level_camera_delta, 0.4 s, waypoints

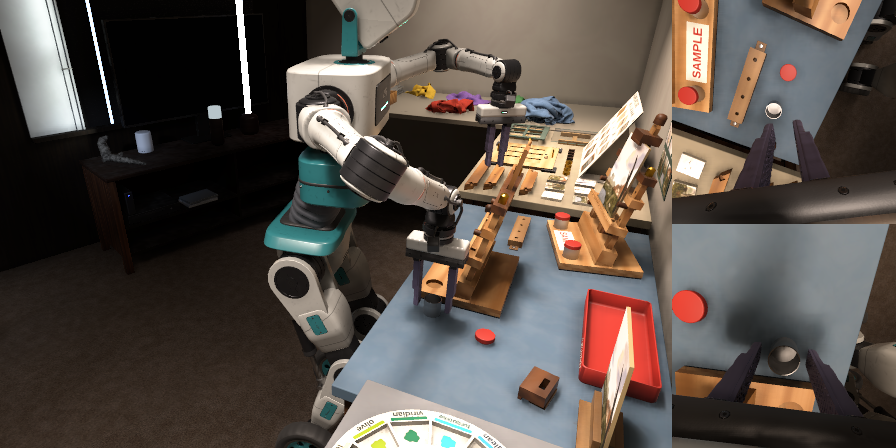R 218 652 939, 0 100 0, -89 0 46, 62. L 467 462 1390, 0 100 0, -100 0 -6, 26. Base. Camera 669, 0 43 90, 100 1 0

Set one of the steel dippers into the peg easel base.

R500500500500500500460 L500500500
